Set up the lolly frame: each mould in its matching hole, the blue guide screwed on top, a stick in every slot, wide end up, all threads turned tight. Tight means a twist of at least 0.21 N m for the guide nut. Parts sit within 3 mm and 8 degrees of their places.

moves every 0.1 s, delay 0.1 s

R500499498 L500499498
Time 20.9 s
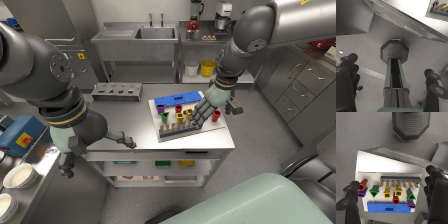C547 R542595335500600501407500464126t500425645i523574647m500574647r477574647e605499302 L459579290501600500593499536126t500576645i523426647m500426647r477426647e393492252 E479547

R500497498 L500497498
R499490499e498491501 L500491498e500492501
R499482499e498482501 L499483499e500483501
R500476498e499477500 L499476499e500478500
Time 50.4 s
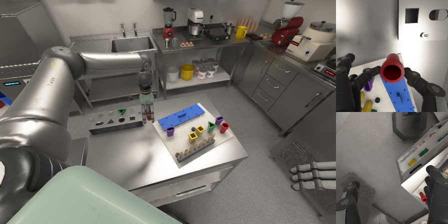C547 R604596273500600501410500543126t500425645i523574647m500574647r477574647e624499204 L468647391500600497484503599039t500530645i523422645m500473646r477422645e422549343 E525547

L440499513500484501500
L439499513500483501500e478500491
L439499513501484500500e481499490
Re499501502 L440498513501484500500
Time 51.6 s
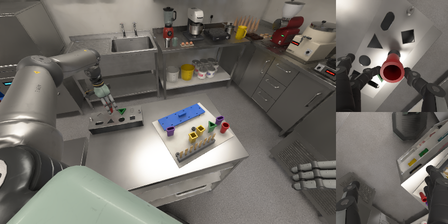C547 R604595273501600501410500543126t500425645i523574647m500574647r477574647e624499203 L403649406502600497432503573039t500530645i523422645m500473646r477423645e408552337 E525547

hold
hold
L501499498
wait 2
L501498498
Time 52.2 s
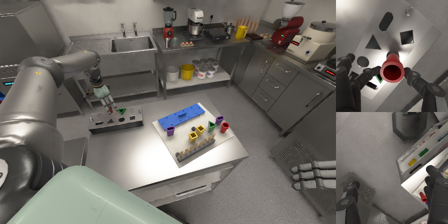C547 R604595273501600501410500543126t500425645i523574647m500574647r477574647e624499203 L402649406501600498432503573039t500530645i523422645m500473646r477423645e408553337 E525547

L502498498
hold
L502499498500499500500
hold
hold
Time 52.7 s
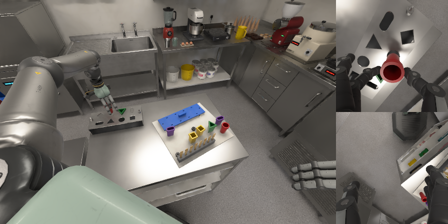C547 R604595273501600501410500543126t500425645i523574647m500574647r477574647e624499203 L403649406501600498432503573039t500530645i523422645m500473646r477423645e408553337 E525547

L499504498499500500500
L499509498
L500513499499500500500
L500517499
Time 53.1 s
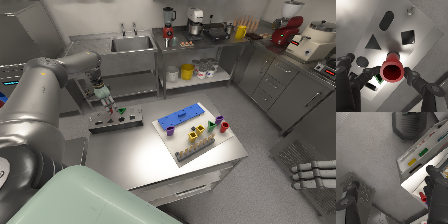C547 R604595273501600501410500543126t500425645i523574647m500574647r477574647e624499203 L403652406501600497431503573039t500530645i523422645m500473646r477423645e410555338 E525547

L500523498
L500526498
L501521498
L501513498
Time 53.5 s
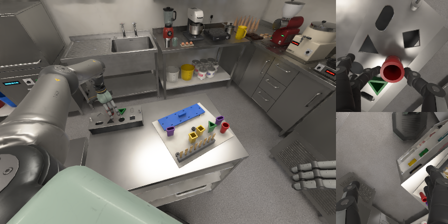C547 R604595273501600501410500543126t500425645i523574647m500574647r477574647e624499203 L402663406502600495431504573039t500530645i523422645m500473646r477423645e416564340 E525547

L500506498
hold
hold
hold
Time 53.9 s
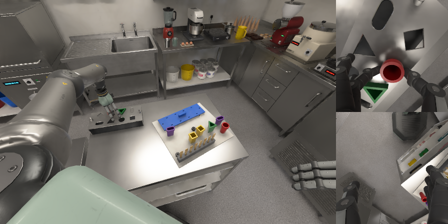C547 R604595273501600501410500543126t500425645i523574647m500574647r477574647e624499203 L402666406501600496431504573039t500530645i523422645m500473646r477423645e416565340 E525547

Lt500491498m500513497
Lt500497499m500504499
Lt500501500m500499500
hold
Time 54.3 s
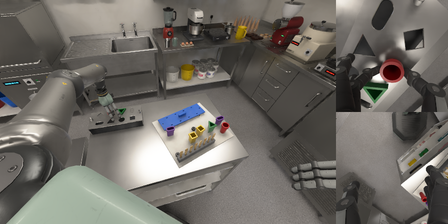C547 R604595273501600501410500543126t500425645i523574647m500574647r477574647e624499203 L402666406501600496431504573041t500530645i523422645m500472646r477423645e416565340 E525547

Lt500502500
Lm500500499
Lt500504500m500498500
Lt500508500i500492496m500494500r500492496
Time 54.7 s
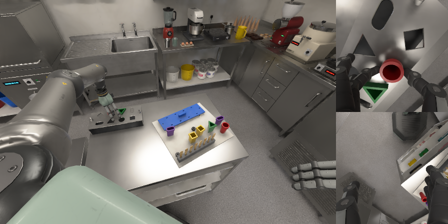C547 R604595273501600501410500543126t500425645i523574647m500574647r477574647e624499203 L402666406501600496431504573043t500531644i523422645m500470646r477423645e416565340 E525547

Lt500509500i500486492r500486493
Lt500509500i500486492r500486492
Li500487491r500484490
Lt500505501i500490493r500488491
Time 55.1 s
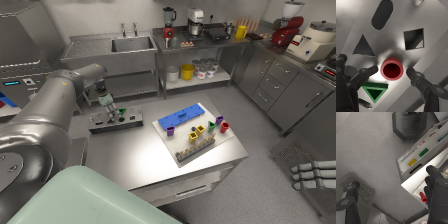C547 R604595273501600501410500543126t500425645i523574647m500574647r477574647e624499203 L403666406501600496431504573056t500539644i523409638m500465646r477410638e417565340 E525547

L501497497t500501501i500492494r500490493
L502488497500501500500t500498500
L505478496500502500500t500498500i500495496m500501500r500496497
L517474492500507500500t500499500
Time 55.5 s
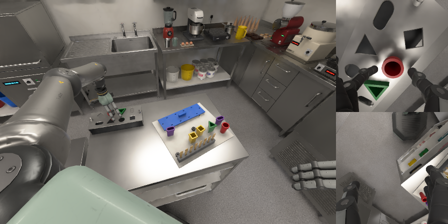C547 R604595273501600501410500543126t500425645i523574647m500574647r477574647e624499203 L403662406501600496432504574058t500540645i523400631m500465646r477399630e413561339 E525547

L533475486501513499500t500497500i500499499m500506500r500501500
L547483481501519499500t500499500i500499499m500500501r500500499
L556490478500523500500t500499500m500501500r500499499
L561496478500525500500t500498500m500498500r500496496
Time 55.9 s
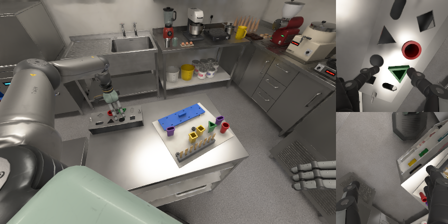C547 R604595273501600501410500543126t500425645i523574647m500574647r477574647e624499204 L419655400501600497450503587054t500539645i523398629m500467647r477401633e405554336 E525547

L561498478500524499500r500496496e508493505
L561499478500524499500
L561499477500525499500m500499500
L560499477500524499500
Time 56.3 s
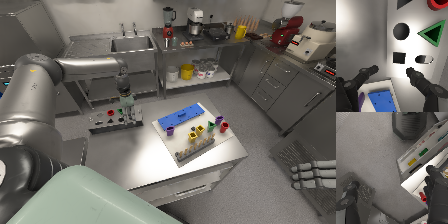C547 R604595273501600501410500543126t500425645i523574647m500574647r477574647e624499203 L449654390500600497490503599054t500537645i523398629m500466647r477402633e409551338 E525547

L560498477500524499500
L560498477500525500500r500496496e533496514
L559499478500524500500e537496514
L560499479500524499500e541497512
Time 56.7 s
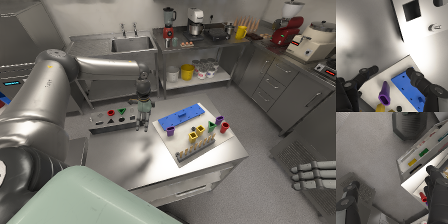C547 R604595273501600501410500543126t500425645i523574647m500574647r477574647e624499204 L476654381499600498527503596054t500537645i523398629m500465647r477402633e422550343 E525547

L560500478500524499500
L559499478500524500500r500496496
L559498478500524500500
L560498478500525500500
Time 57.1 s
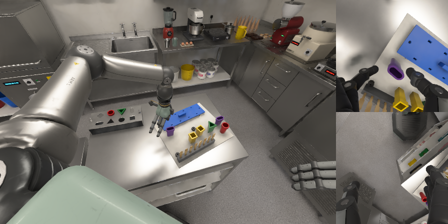C547 R604595273501600501410500543126t500425645i523574647m500574647r477574647e624499203 L502654371498600498560503580054t500537645i523398629m500465647r477402633e442549347 E525547

L558499479500524500500r500494494
L556500480500523499500e553498496
L551500481500521499500
L543499484500518500500r500496496
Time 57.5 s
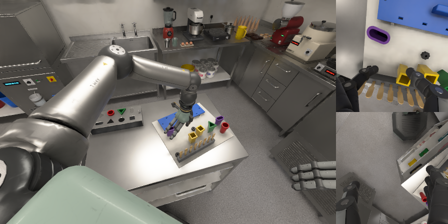C547 R604595273501600501410500543126t500425645i523574647m500574647r477574647e623499203 L524654364498600498582503557054t500537645i523398629m500465647r477401632e459549346 E525547

L532500487500514500500
L520503492500509499500
L509505496500504499500
L502504498
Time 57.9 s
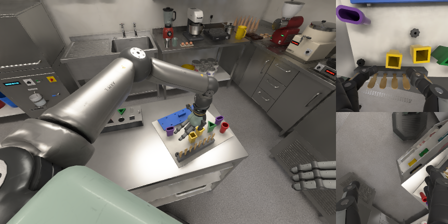C547 R603595273500600501410500543126t500425645i523574647m500574647r477574647e623499204 L537655359497600499591503541054t500537645i523398629m500465647r477402633e474550343 E525547

Lr500496496
L498499499500500500500
hold
L499500500t500498500m500501500
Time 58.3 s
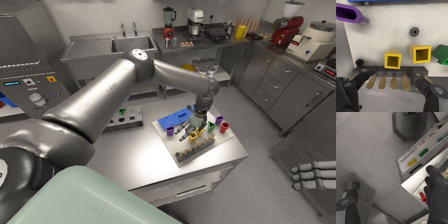C547 R604595273500600501410500543126t500425645i523574647m500574647r477574647e624499203 L538656359497600499591503541054t500537645i523398629m500465647r477402633e475550343 E525547

L498507501t500497499i500501501m500505499r500496497
L497515501t500499500i500499500m500501500r500496496
L498519501t500496500m500504500r500496496
L498519501t500495500m500503500
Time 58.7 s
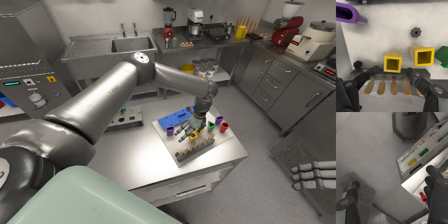C547 R604595273500600501410500543126t500425645i523574647m500574647r477574647e623499203 L537660360497600499591503541050t500536645i523397629m500468646r477399631e476552343 E525547

L498516500t500499500m500501500
L499510499t500496500i500502502m500506499r500500501
L499504499t500499500i500501501m500501500r500499500
Lt500498500m500503500
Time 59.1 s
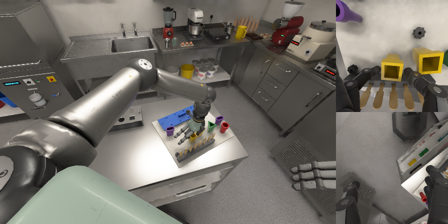C547 R603595273500600501410500543126t500425645i523574647m500574647r477574647e623499203 L537667360497600499591503541043t500532645i523397629m500471646r477398629e477557342 E525547

Lt500493499i500502502m500509499r500504503
Lt500497500i500500499m500502500r500501500
Lt500496500m500504500
Lt500498500i500499499
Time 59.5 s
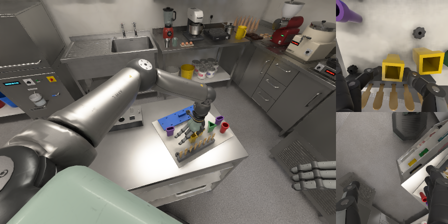C547 R603595273500600501410500543126t500425645i523574647m500574647r477574647e623499203 L537667360497600499591503541038t500530645i523400631m500474646r477402633e477557342 E525547

Lt500494499i500500499m500510498r500498498
Lt500491498i500503502m500516495r500501501
Lt500490497i500505504m500516495r500504503
Lt500488497i500505504m500517495r500505504
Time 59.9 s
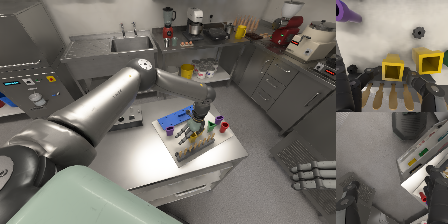C547 R604595273500600501410500543126t500425645i523574647m500574647r477574647e623499203 L537667360497600499591503541035t500529645i523405636m500476646r477404635e477557342 E525547

Li500503502m500516495r500505504
Li500502502r500505504
Li500502501
hold
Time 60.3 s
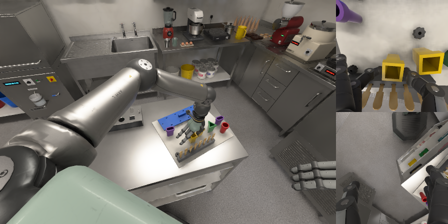C547 R603595273500600501410500543126t500425645i523574647m500574647r477574647e623499203 L537667360497600499591503541035t500528645i523410639m500476646r477410640e477557342 E525547

hold
L498500499
L496500500
hold
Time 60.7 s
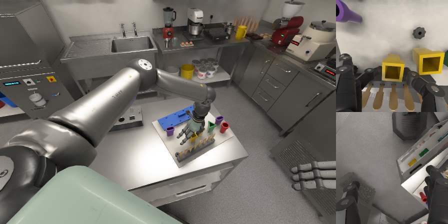C547 R603595273500600501410500543126t500425645i523574647m500574647r477574647e623499203 L537667360497600499591503541035t500528645i523415643m500476646r477413641e477557342 E525547

L497499500
hold
hold
L498488500
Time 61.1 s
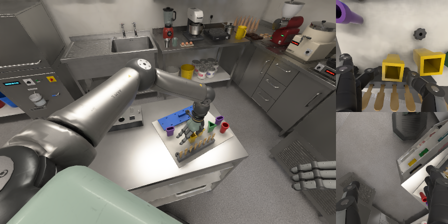C547 R604595273500600501410500543126t500425645i523574647m500574647r477574647e623499203 L537667360497600499591503541035t500528645i523415643m500476646r477413641e476557342 E525547

L495476500500498500500
L485466503500494500500
L473464506500490500500
L459468510500484500500
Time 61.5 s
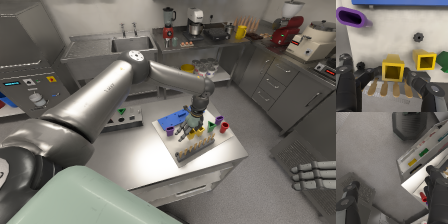C547 R603595273500600501410500543126t500425645i523574647m500574647r477574647e623499203 L531654362498600499587503549035t500528645i523415643m500476646r477413641e467549345 E525547

L448477513500480500500
L441485515500477500500e449490504
L438491516501475500500e445496501
L437496516501474500500e446500497
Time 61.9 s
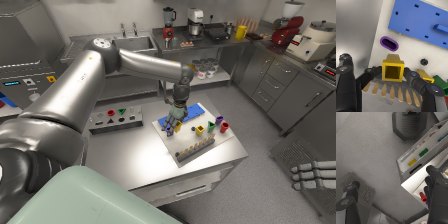C547 R604595273500600501410500543126t500425645i523574647m500574647r477574647e624499203 L510647367498600499569502572035t500528645i523415643m500476646r477413641e450545347 E525547

L436499516500474500500
L436499516500475500500
L437498517500475500500
L437500516500474500500
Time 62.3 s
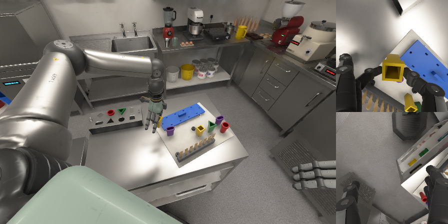C547 R604594273500600501410500543126t500425645i523574647m500574647r477574647e624499203 L482646375499600499536501593035t500528645i523415643m500476646r477413641e426545344 E525547

L438500516500474500500
L436499516500474500500e466501484
L437499516500474500500
L438499517500474501500
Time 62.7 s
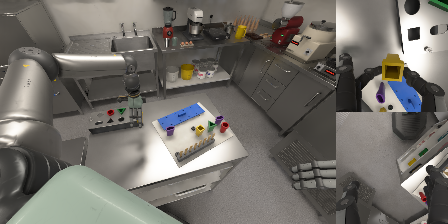C547 R604595273500600501410500543126t500425645i523574647m500574647r477574647e624499203 L455646383501600498497502600035t500528645i523415643m500476646r477413641e407547337 E525547

L437499516500474501500
L438499516501475500500
L438499516500475500500
L438499516500474500500
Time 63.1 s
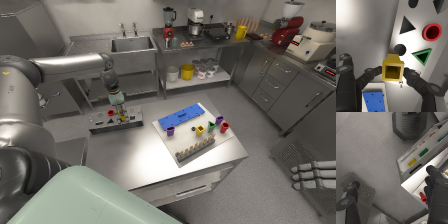C547 R604595273500600501410500543126t500425645i523574647m500574647r477574647e624499203 L427647390501600498459502591035t500528645i523415643m500476646r477413641e396549330 E525547

L438498517500474501500e498501501
L440499516500475501500e506501505
L446498515500477501500
L454500512500481501500
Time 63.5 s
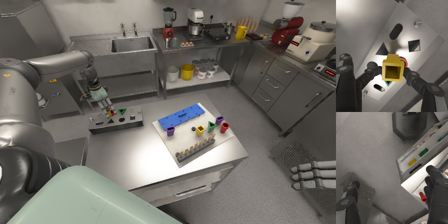C547 R604595273501600501410500543126t500425645i523574647m500574647r477574647e624499204 L400647398502600498428503569035t500528645i523415643m500476646r477413641e395551329 E525547

L464502509500485501500
L477505505501490501500
L489506502501495500500
L496503500
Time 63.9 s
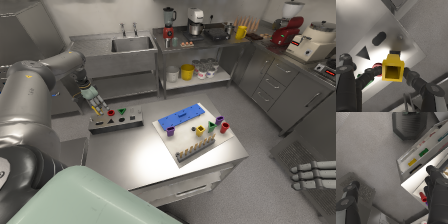C547 R604595273501600501410500543126t500425645i523574647m500574647r477574647e624499203 L386649402502600498416503553035t500528645i523415643m500476646r477413641e402555333 E525547

hold
hold
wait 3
L502499497
L503499497
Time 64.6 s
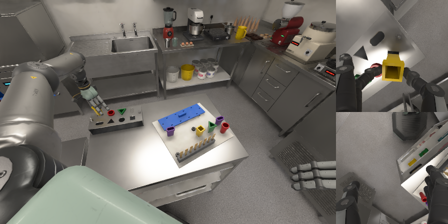C547 R604595273501600501410500543126t500425645i523574647m500574647r477574647e624499204 L385650402503600499415503553035t500528645i523415643m500476646r477413641e404556334 E525547

hold
hold
L500504498500500501500
L499510498
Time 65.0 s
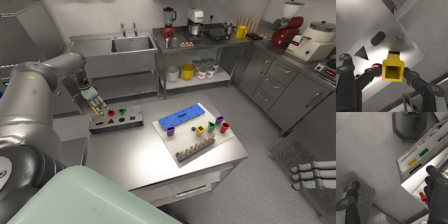C547 R604595273501600501410500543126t500425645i523574647m500574647r477574647e624499204 L386650402502600499415503553035t500528645i523415643m500476646r477413641e403556334 E525547

L500514498500500501500
L500517499
L500522498
L501526498
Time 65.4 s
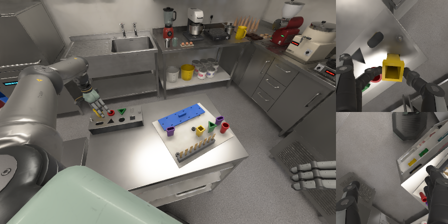C547 R604595273501600501410500543126t500425645i523574647m500574647r477574647e624499204 L385658402501600498415502553035t500528645i523415643m500476646r477413641e407562336 E525547

L500521498
L501514498
L501505498
L501500498
